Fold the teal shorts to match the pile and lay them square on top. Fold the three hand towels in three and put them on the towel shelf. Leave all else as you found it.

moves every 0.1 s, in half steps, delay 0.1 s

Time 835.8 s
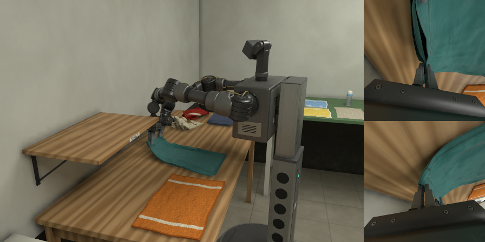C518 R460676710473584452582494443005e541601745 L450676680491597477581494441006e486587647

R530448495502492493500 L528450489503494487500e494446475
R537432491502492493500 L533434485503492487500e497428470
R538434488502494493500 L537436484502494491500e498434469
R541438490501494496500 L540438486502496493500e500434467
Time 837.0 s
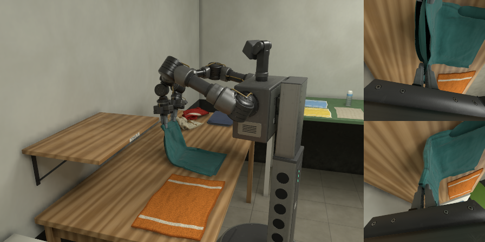C518 R485646701486587452587487452005e553579761 L475646671506598482584485447006e485555625

R567472479501496496500 L566470475500496494500e508464465
R546482486 L545480482501498496500
R517492496501498498500
hold
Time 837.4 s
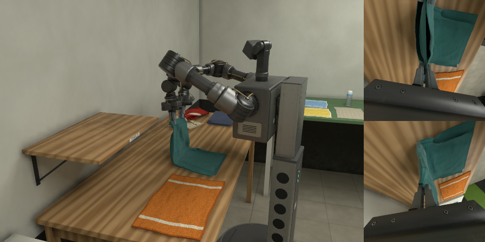C518 R496641697489587452588486454005e556577765 L486641667509598483584484449006e486550620

hold
hold
B496500499
B484500496
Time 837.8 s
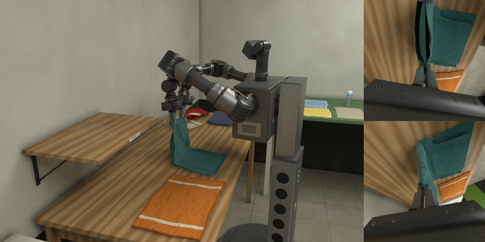C518 R496641697489587452588485454005e556577764 L486642667510598483584483449006e486550620

B468500492
R510496498 B455500488
B446501486
B444501485
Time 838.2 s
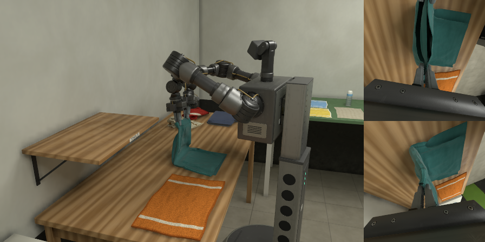C518 R509642693489587452586485452005e575577757 L497642663510598483583483447006e500550615

B449501488
B458500491
B473500494
hold
